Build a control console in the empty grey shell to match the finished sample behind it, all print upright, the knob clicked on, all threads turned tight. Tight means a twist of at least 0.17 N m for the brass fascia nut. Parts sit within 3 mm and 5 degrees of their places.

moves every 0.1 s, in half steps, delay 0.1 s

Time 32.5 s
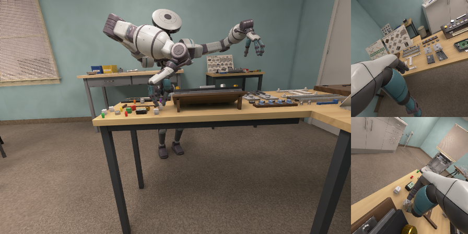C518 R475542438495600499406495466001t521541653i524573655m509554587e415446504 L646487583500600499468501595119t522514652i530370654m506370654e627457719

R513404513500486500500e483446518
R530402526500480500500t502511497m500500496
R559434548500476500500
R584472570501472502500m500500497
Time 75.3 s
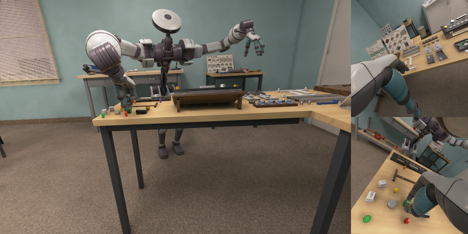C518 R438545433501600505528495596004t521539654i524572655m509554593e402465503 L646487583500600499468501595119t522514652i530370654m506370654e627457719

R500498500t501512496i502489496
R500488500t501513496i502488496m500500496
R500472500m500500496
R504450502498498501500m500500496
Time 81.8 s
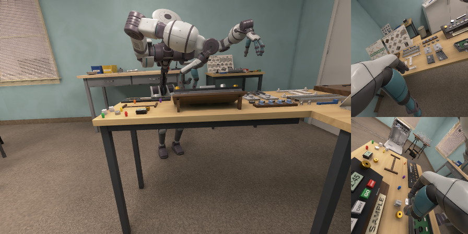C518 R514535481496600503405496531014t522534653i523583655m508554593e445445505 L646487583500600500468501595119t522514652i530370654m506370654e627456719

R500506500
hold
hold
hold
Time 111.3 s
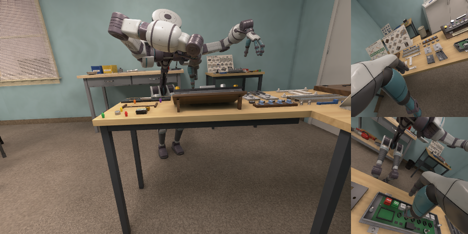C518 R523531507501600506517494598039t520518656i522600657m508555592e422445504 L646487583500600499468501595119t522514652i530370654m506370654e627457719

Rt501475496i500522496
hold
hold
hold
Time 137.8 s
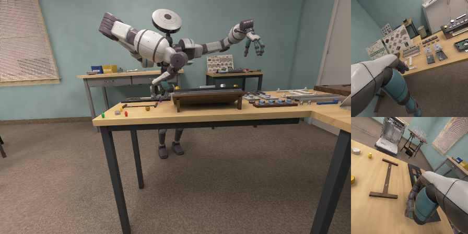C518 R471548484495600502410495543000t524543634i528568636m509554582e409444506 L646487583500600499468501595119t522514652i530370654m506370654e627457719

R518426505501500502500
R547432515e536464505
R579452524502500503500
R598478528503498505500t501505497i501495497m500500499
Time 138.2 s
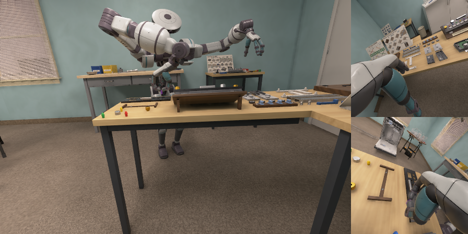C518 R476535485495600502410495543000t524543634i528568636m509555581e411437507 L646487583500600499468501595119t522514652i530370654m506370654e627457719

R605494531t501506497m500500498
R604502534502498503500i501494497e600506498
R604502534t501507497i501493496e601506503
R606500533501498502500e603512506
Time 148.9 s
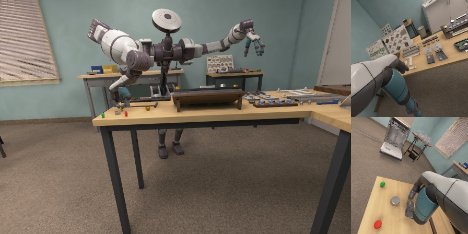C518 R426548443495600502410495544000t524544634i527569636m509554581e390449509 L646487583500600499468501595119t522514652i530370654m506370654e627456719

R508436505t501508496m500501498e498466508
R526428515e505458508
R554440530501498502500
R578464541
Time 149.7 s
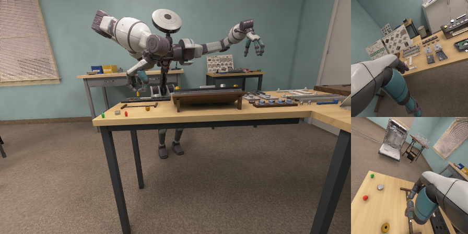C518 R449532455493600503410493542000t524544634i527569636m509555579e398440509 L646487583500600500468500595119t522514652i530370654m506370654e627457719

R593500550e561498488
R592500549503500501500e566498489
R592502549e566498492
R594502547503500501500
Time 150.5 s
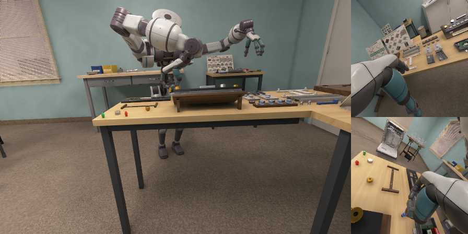C518 R490532476490599503409490541000t524544634i527569636m509555579e426439505 L646487583500600500468500595119t522514652i530370654m506370654e627457719

R592500549503500501500
R590502550
R592500549e582506510
R593500550
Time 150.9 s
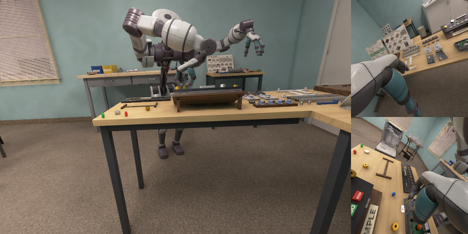C518 R510532487490599504410489541000t524544634i527569636m509555579e443441506 L646487583500600500468500595119t522514652i530370654m506370654e627457719

R593500550501498502500
R589508548
R586520547e578522519
R567534536e567524517
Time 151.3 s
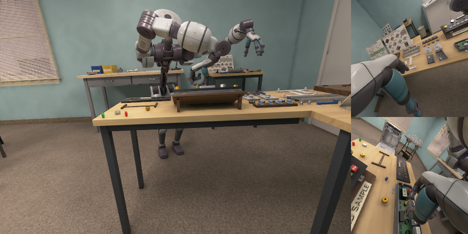C518 R530533497488599504409487540000t524544634i527569636m509555579e462444509 L646487583500600500468500595119t522514652i530370654m506370654e627457719

R539546520502500499500
R514544508
R503530501
R499514498
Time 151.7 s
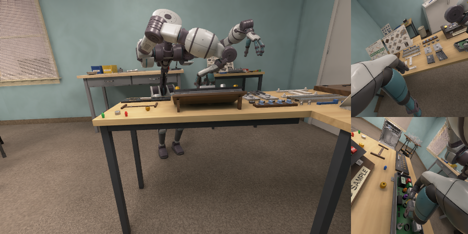C518 R538542501488599505409487540000t524544634i527569636m509555579e472450512 L646487583500600500468501595119t522514652i530370654m506370654e627457719

hold
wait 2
R500500500
hold
hold
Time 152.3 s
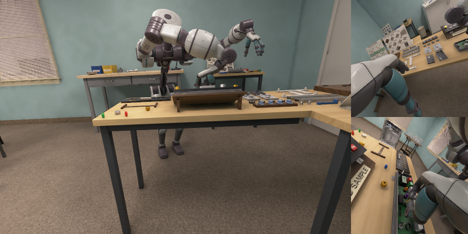C518 R538543501489599505409487540000t524544634i527569636m509555579e472451511 L646487583500600499468501595119t522514652i530370654m506370654e627457719

hold
R501502502502500499500
R501504502
R501506502
R500506500
R500504500
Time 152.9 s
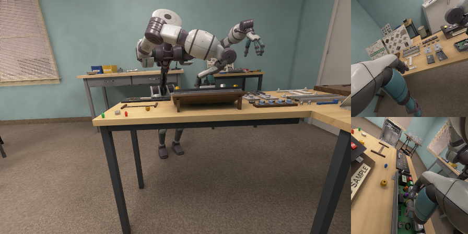C518 R538543502489599506409488540000t524544634i527569636m509555579e472451511 L646487583500600499468501595119t522514652i530370654m506370654e627457719

R500504500
hold
R500504500
R500504500
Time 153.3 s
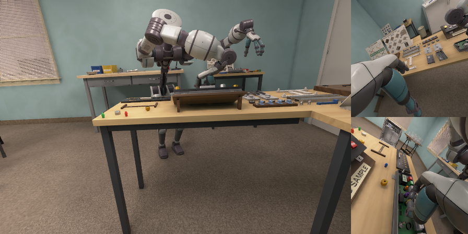C518 R538544502489599506409488540000t524544634i527569636m509555579e472452511 L646487583500600499468501595119t522514652i530370654m506370654e627457719

R500504500
R500504500
R500506500
R500506500
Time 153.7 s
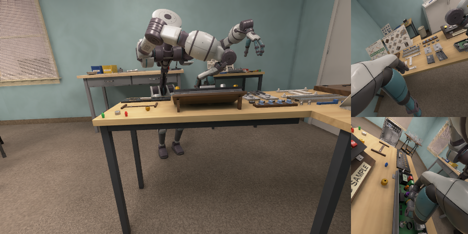C518 R538545502489599506409488540000t524544634i527569636m509555579e472452511 L646487583500600499468501595119t522514652i530370654m506370654e627457719

hold
hold
Rt500506498i501495497
Rt500502499i500498499
Rt500499500i500501500
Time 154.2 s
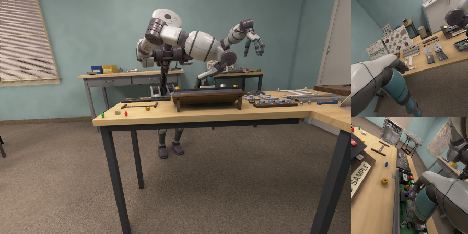C518 R538546502489599506409488540000t524544634i527569636m509555579e472453511 L646487583500600499468501595119t522514652i530370654m506370654e627457719

hold
Rt500498500i500501500
Rt500498500i500503500m500500501
Rt500495500i499507500m500499507
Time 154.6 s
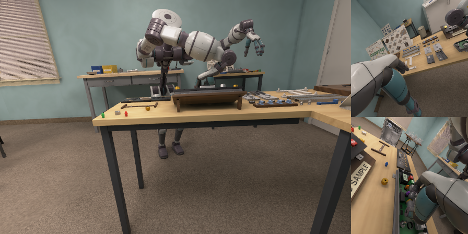C518 R538546502489599506409488540000t524543634i527570636m509555579e472453511 L646487583500600499468501595119t522514652i530370654m506370654e627457719

Rt500497499m500498509
Rt500499499m500498509
Rm500500507
R500498500t500501500i500500499m500501505
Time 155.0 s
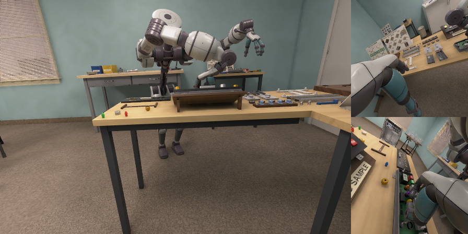C518 R538546502489599506409488540005t524539633i526576636m509553587e472453511 L646487583500600499468501595119t522514652i530370654m506370654e627457719

R500486500
R499472498
R489452493
R473440484
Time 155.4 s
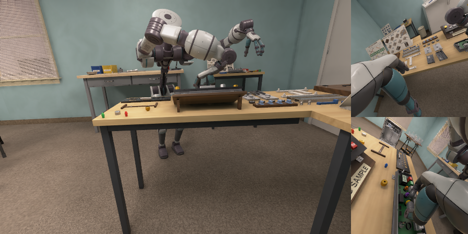C518 R538544502489599506409488540005t524540633i526576635m509554592e472451511 L646487583500600499468501595119t522514652i530370654m506370654e627457719

R443450462e441460490
R413474444499500498500e424470481
R398490432e407478480
R394498429e408488482
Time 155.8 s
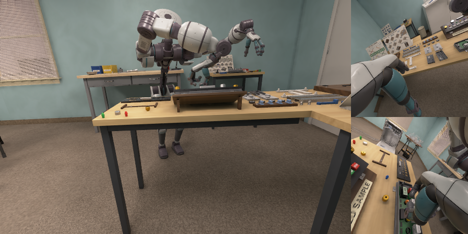C518 R526533494490599505409489540005t524540633i526576635m509554592e460443509 L646487583500600499468501595119t522514652i530370654m506370654e627457719

R394498429500502500500e413490486
R395500431500502500500e413496489
R395500431e415498492
R395498431497500499500e418492497
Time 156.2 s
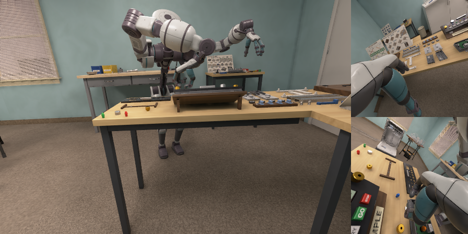C518 R506533481491599505409490541005t524540633i526576635m509554592e440442505 L646487583500600499468501595119t522514652i530370654m506370654e627457719

R395500431e425492500
R394500429497502499500e426496502
R394500429e427502504
R395502431497500499500e434504504
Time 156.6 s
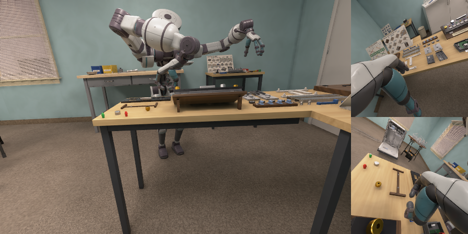C518 R480532464493600505409491542005t524540633i526576635m509554592e423441505 L646487583500600499468501595119t522514652i530370654m506370654e627457719

R395500431497500499500e441504504
R395498431e445504506
R394498429497502499500e451508505
R395500431e455506507
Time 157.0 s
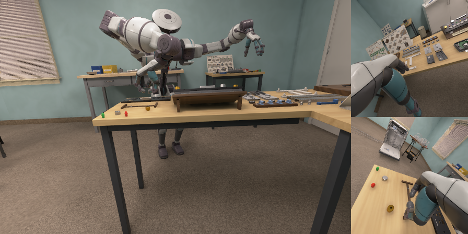C518 R459533451494600504410492542005t524540633i526576635m509554592e409442506 L646487583500600499468501595119t522514652i530370654m506370654e627456719

R395502431497500499500
R396500428
R394504429497500499500
R402508434
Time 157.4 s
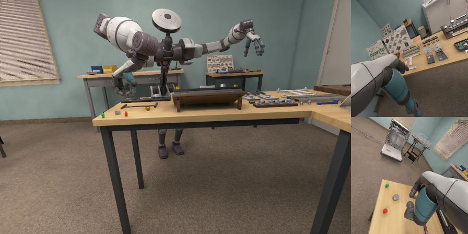C518 R433533434495600504410494543005t524540633i526576635m509554592e400445507 L646487583500600499468501595119t522514652i530370654m506370654e627456719

R425524448
R453540466
R479538482e502516496
R497524495e503504498
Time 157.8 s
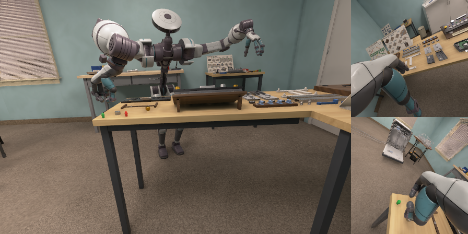C518 R416538423496600504410494543005t524540633i526576635m509554592e397451506 L646487583500600499468501595119t522514652i530370654m506370654e627456719

R503508501
hold
hold
hold
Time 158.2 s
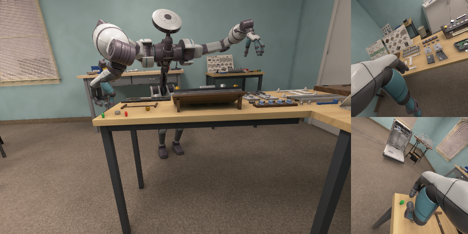C518 R415541423495600503410494543005t524540633i526576635m509554592e398452506 L646487583500600499468501595119t522514652i530370654m506370654e627457719

R502502499
hold
hold
hold
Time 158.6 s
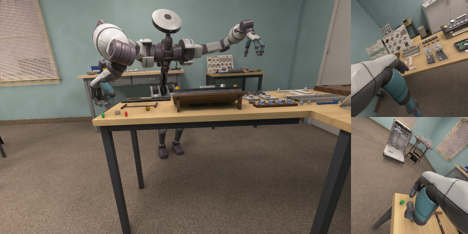C518 R415541422495600503410494543005t524540633i526576635m509554592e398452506 L646487583500600499468501595119t522514652i530370654m506370654e627457719

R495506496t500498500i500502500
R492514491t500495500i499505500
R490528488499502498500
R490534488t500497500
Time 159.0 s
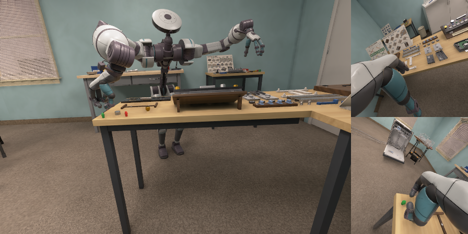C518 R414542422495600503410494543007t524539633i526578635m509554592e399453506 L646487583500600499468501595119t522514652i530370654m506370654e627457719

R493530493
R496518498
R500508500
hold
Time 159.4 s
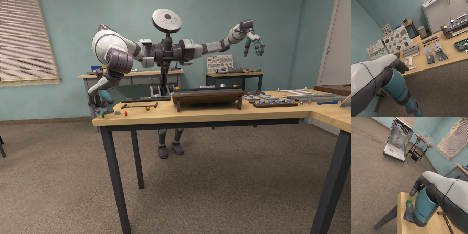C518 R413548420496600503410495544012t524536633i526581635m509554592e400457505 L646487583500600499468501595119t522514652i530370654m506370654e627457719

hold
hold
Rt500504500i500497500
Rt500505500i500495500
hold
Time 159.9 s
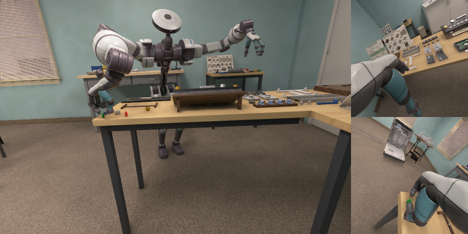C518 R413549420496600502410495544009t524537633i526580635m509554592e400457505 L646487583500600499468501595119t522514652i530370654m506370654e627457719

Ri500495500
Rt500501500i500495500
Rt500502500i500495500
Rt500503500i501495500
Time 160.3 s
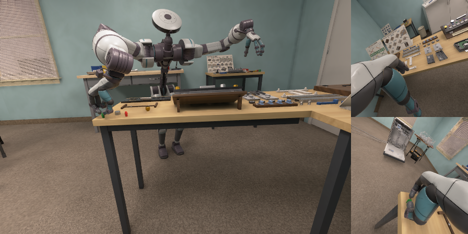C518 R413549420496600502410495544003t524541633i527574635m509554592e400457505 L646487583500600499468501595119t522514652i530370654m506370654e627457719

Rt500504500i501495500
Rt500504500i500495500
Rt500504500i500495500
Rt500500499i500499499
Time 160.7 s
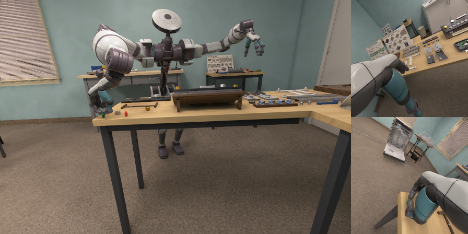C518 R413548420496600502410495544000t524544634i527569636m509554592e400457505 L646487583500600499468501595119t522514652i530370654m506370654e627457719

Rt501503498i501496497m500500499
Rt501505497i501494496m500499496
Rt501507497
Ri501493497m500500496
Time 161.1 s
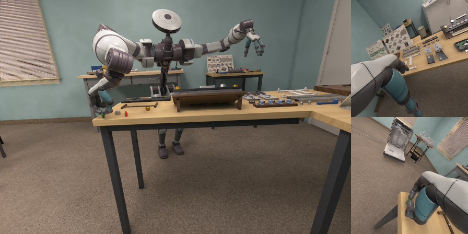C518 R413549420496600502410495544000t524544633i527568636m509554590e400457505 L646487583500600499468501595119t522514652i530370654m506370654e627457719

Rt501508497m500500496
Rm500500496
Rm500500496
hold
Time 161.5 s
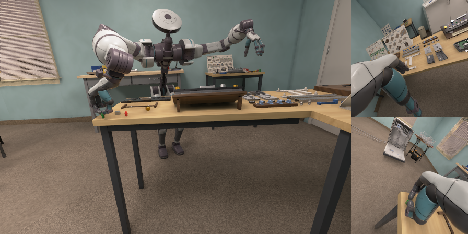C518 R413548420496600502410495544000t524544634i527568636m509554585e400457505 L646487583500600499468501595119t522514652i530370654m506370654e627457719

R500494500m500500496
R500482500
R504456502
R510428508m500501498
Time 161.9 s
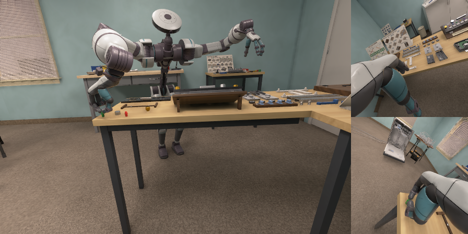C518 R413547420496600502410495544000t524544634i527568636m509554581e399456505 L646487583500600499468501595119t522514652i530370654m506370654e627457719

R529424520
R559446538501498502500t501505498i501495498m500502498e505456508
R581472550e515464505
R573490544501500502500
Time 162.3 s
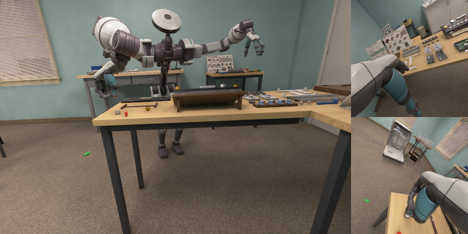C518 R420533424496600502410495543000t525548632i528564634m509555579e398447507 L646487583500600499468501595119t522514652i530370654m506370654e627457719

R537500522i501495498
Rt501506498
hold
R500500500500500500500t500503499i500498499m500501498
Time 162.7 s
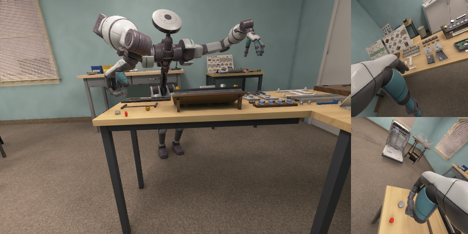C518 R429532430495600502410494543000t525548633i528564635m509556578e400445507 L646487583500600499468501595119t522514652i530370654m506370654e627457719

R501494502t500501500i500501500m500500499 L501498502
R501484502t499496500i499506500m500499504 L501488502
R500470500t500490500i499513500m500500508 L500474500
R500448500t500487501i498515500m500499510 L499464498
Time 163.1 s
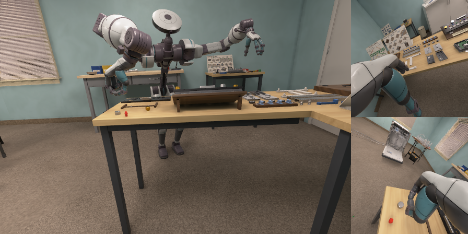C518 R430529430494600502410494543000t524547633i528567635m509555580e400444507 L646485583500600499468501595119t522514652i530370654m506370654e627457719

R500426507t500490500m500500507 L500460500
R504412526m499500507 L503456501
R505410546t500499500m499499506e472444527 L501456502
R509426570 L498456501
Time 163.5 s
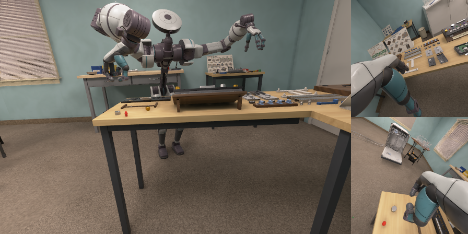C518 R430513434495600501410495543012t524535633i526581635m508555590e397437510 L646476583500600499468501595119t522514652i530370654m506370654e629458717

R511446590 L500456500
R513468603e448466533 L501456497
R513484607e454470531 L499458498
R514492609e458472531 L500466500
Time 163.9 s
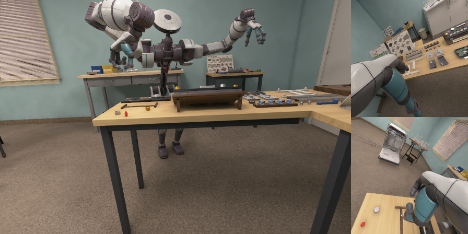C518 R433502454494600500410495543011t524536633i526581635m508554593e386427518 L646466583500600499468501595119t522514652i530370654m506370654e631459713

R515494611 L500476500e512510481
R515494611 L500488500
R514496605
R513496591 L500500500
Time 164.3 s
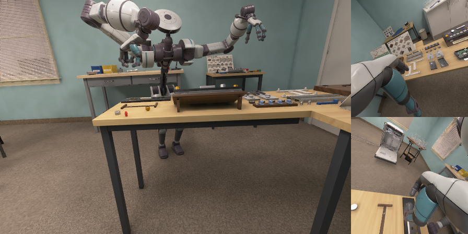C518 R436501474494600500410495543011t524536633i526581635m508554593e377422524 L646462583500600499468501595119t522514652i530370654m506370654e633460709

R510498576e485490514
R508500554e495488510
R506498532
R501500513
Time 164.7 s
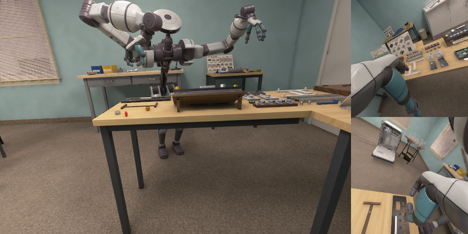C518 R439500492494600500410495543011t524536633i526581635m508554593e373419528 L646462583500600499468501595119t522514652i530370654m506370654e633460709

R499502503
R500502500
hold
hold
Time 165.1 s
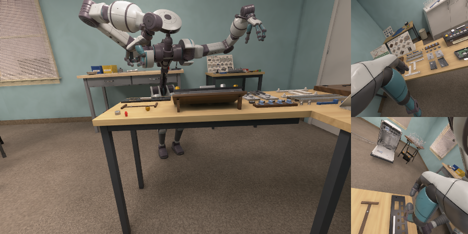C518 R439500493495600502410495543011t524536633i526581635m508554593e373419528 L646462583500600499468501595119t522514652i530370654m506370654e633460709

hold
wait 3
B500498501
B500497502
B500496502
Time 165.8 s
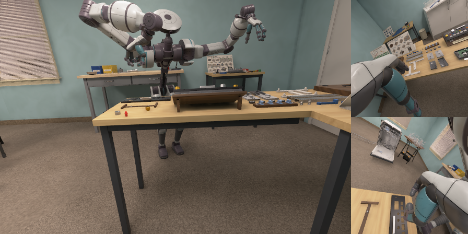C518 R439500493495600502410494543011t524536633i526581635m508554593e373419528 L646462583500600499468501595119t522514652i530370654m506370654e633460709

B500495502
B501493503
B501492504
B500491505
